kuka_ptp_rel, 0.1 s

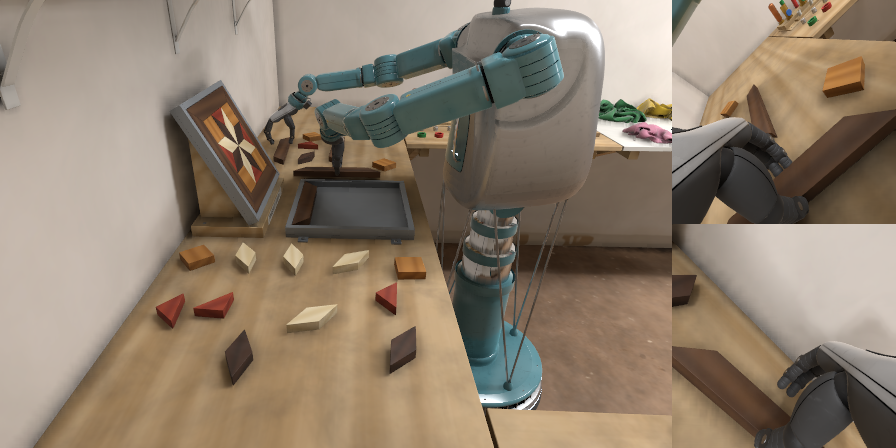R joints 69 39 -59 44 68 -45 -4, 671 -419 45, 0 0 -100, 100 5 0, 52, tips 15 13 124, 21 80 125, 4 81 125. L joints 72 -10 -85 55 82 -51 -31, 454 -184 30, -1 0 -100, -1 100 0, 34, tips 15 -23 124, 21 -72 125, 4 -72 125. Torso joints 298. Base. Camera 390 1122 519, 5 -88 -47, -100 -5 0

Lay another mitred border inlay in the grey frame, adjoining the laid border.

R: PTP_REL {A1 -0.01, A2 -0.01, A3 0.03, A4 -0.07, A5 0.06, A6 0.02, A7 -0.09}
L: PTP_REL {A1 0.94, A2 2.01, A3 0.29, A4 3.67, A5 -0.40, A6 -0.98, A7 2.08}
L: GRIP(19.4)
